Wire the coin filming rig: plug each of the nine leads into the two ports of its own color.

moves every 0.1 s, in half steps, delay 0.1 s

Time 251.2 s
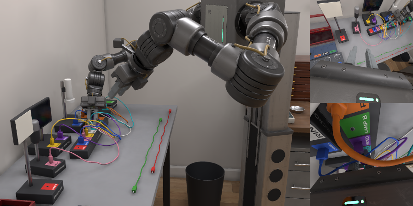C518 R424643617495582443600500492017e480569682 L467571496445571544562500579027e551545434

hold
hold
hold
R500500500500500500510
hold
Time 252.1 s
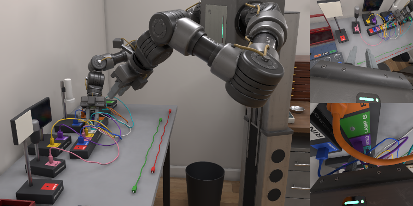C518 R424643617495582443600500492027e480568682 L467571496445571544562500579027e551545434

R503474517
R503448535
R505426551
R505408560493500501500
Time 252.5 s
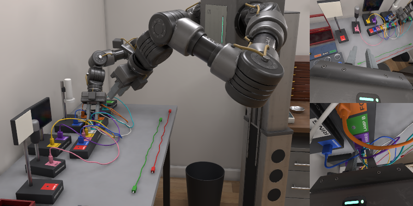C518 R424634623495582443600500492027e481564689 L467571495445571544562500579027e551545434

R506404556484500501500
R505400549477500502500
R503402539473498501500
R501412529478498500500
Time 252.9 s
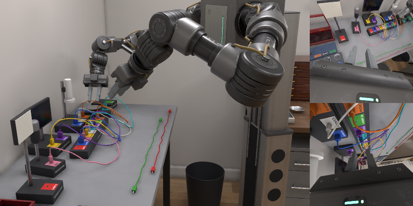C518 R425614633494574433600501492027e486558702 L467571496445571544562500579027e551545434

R502430519484500501500
R502456510491500500500e508478521
hold
R499496502
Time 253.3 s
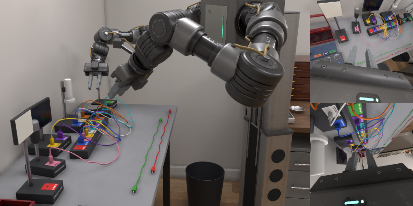C518 R426604636494568427600500492027e488555706 L467571496445571544562500579027e551545434

hold
hold
R510498478499494506505
R521496452497486516500
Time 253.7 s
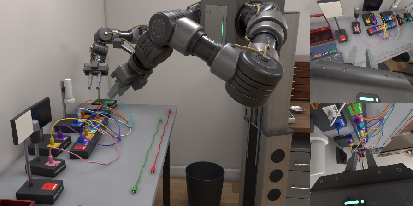C518 R425604636494568427600500492027e488554706 L467571496445571544562500579027e551545434

R534496419493476528500
R543496396490468540500
R550494382490462548500
R551494378489458555500
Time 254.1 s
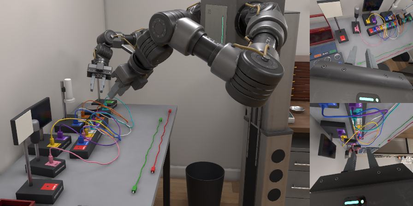C518 R434603616493563422596527513032e489561704 L467571496445571544562500579027e551545434

R551494378489456561500
R551496380489456566500
R551496383491456571500
R551498383493454574500
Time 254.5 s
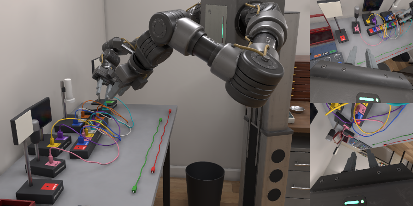C518 R443603594493555417572561534032e489567699 L467571496445571544562500579027e551545434

R552500381495454575500
R551500380496456578500
R551502380499456581500
R550504382503458581500
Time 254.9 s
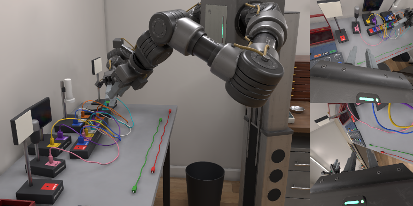C518 R453603570492548413518587546032e487574688 L467571496445571544562500579027e551545434

R551504383506458580500
R551508383509458579500
R551512385511458579500
R551516385512458577500
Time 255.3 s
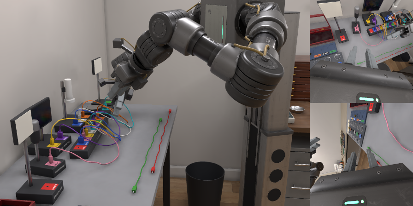C518 R463604547492548412457578546032e483579671 L467571496445571544562500579027e551545434

R547528387514460573500e482496394
R546538389514460569500
R541556395514462564500
R538570403514464560500
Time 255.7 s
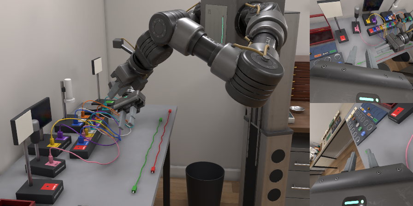C518 R472610524492552415415541533032e479578649 L467571496445571544562500579027e551545434

R527588415514466553500
R521598428514468549500
R511600445510478534500
R506594461506488520500
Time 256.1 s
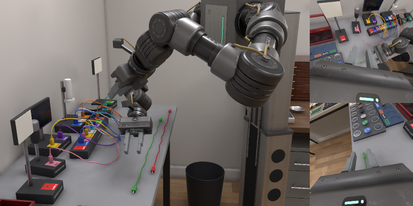C518 R478630506492557418401503512032e484580625 L467571495445571544562500579027e551545434

R501572479
R500552491
R498526499
hold
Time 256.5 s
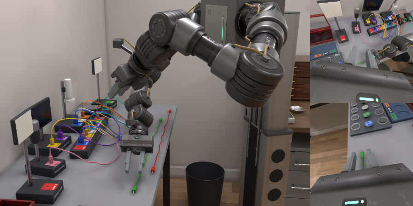C518 R478641502491557418401500511032e488583620 L467571496445571544562500579027e551545434

R500502500500500500500
hold
hold
R501506494500502500489
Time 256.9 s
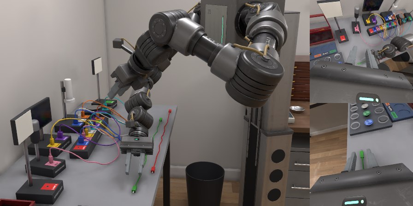C518 R478641502491557418401500510032e488583620 L467571495445571544562500579027e551545434

R503516488
R504528482500504500500
R502534481500506500500
R502534481
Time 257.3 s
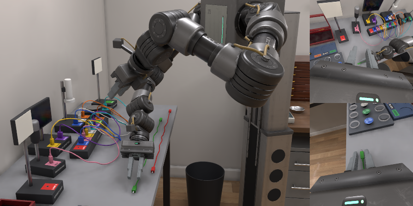C518 R479645500490557419401500512021e491584617 L467571496445571544562500579027e551545434

R500532487
R498524495500502500500
R498516499
R500508500
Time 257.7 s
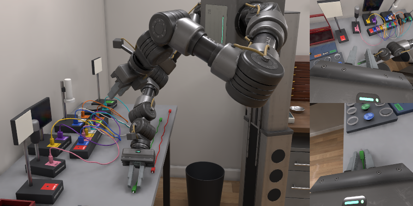C518 R479651497488557419401500514021e496586611 L467571495445571544562500579027e551545434

hold
hold
R500500500500500500479
hold
hold
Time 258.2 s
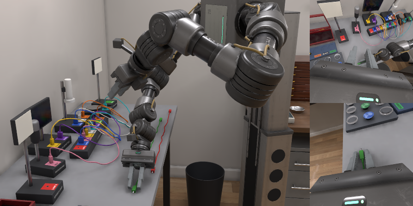C518 R479652497488557419401500514020e496586611 L467571495445571544562500579027e551545434

hold
hold
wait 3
R499476502
R499448502499502497500
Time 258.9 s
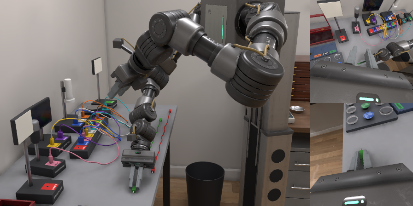C518 R479652497488557419401500514012e496586611 L467571495445571544562500579027e551545434

R497410507497512488500
R493388519492524476500
R479386550486534464500
R466402581483542456500
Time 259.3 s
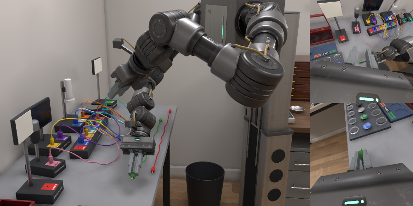C518 R478634500485556418404511525012e488584622 L467571495445571544562500579027e551545434

R457420604479548450500
R456436610478550448500
R454448611475550446500
R455454609474550443500
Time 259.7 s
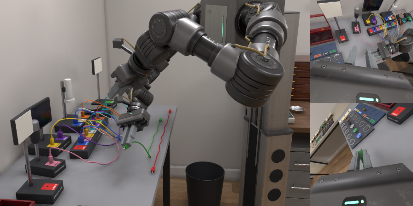C518 R471619517478552417422541547012e487588639 L467571496445571544562500579027e551545434

R458460606475550441500
R459464605475550441500
R460470603475550441500
R457474604474550439500
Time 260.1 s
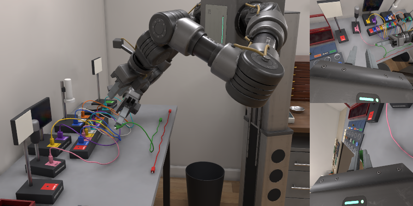C518 R462611538469548418463573557012e491591658 L467571496445571544562500579027e551545434

R458476602474550439500
R460480603475550437500
R460482603476550438500
R461486601476550438500
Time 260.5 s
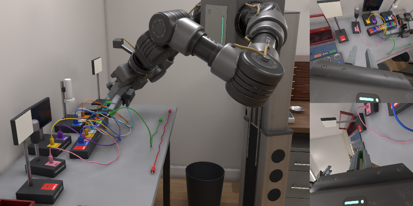C518 R453605562460549422523587543012e495590677 L467571496445571544562500579027e551545434

R460490603478554439500
R462496604480554440500
R461498605481556442500
R459502609481558442500
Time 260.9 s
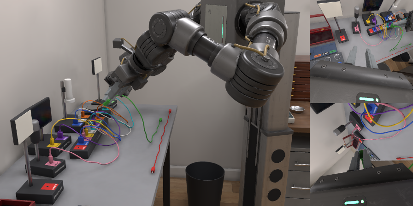C518 R445604582455556430568572514012e496584690 L467571496445571544562500579027e551545434

R458504611483560443500
R459510613484560446500
R457514619485562448500
R458522622487564449500
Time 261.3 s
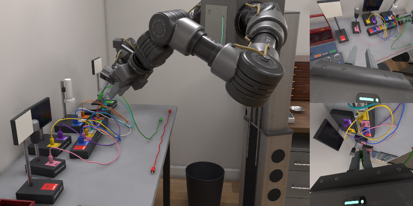C518 R437605605452566442587541474012e497576700 L467571496445571544562500579027e551545434

R456530625487566452500
R458546622489566457500
R466574604491564463500
R476598573494558471500
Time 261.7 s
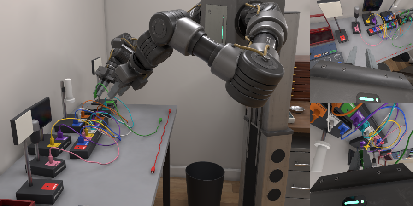C518 R428612629452577458575511434012e499572706 L467571496445571544562500579027e551545434

R487610540496544480500
R498604514498526490500
R502580501
R503554499500504500500
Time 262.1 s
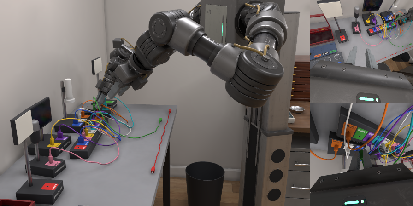C518 R426633637453582469555500417012e503580703 L467571496445571544562500579027e551545434

R502528501
hold
R498504499
hold
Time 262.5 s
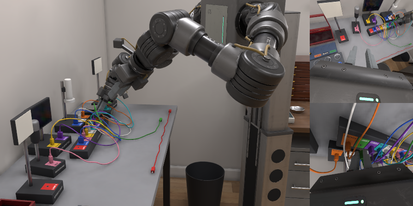C518 R426637637452582469555500416012e505581703 L467571495445571544562500579027e551545434

hold
hold
hold
hold
R500504500
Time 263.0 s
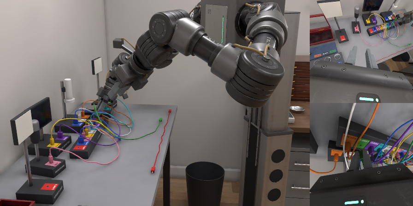C518 R426638637452582469555500416012e505581702 L467571496445571544562500579027e551545434

R500508500498498499500
R500510500
R500510500
R500512500
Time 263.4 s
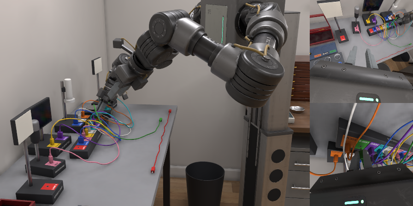C518 R426639637453582468555500417012e505582702 L467571496445571544562500579027e551545434

R500514500
R500514500
R500512500
R498514499
